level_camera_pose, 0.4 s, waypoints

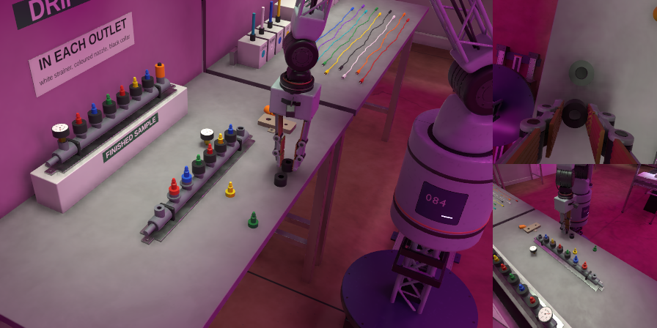R 159 873 1233, 0 100 0, -93 0 37, 35. Base. Camera 919, 2 59 81, 100 -4 0
R540718558500600500407500537035 B500500500

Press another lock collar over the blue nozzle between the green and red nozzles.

R509702543500600500407500537027
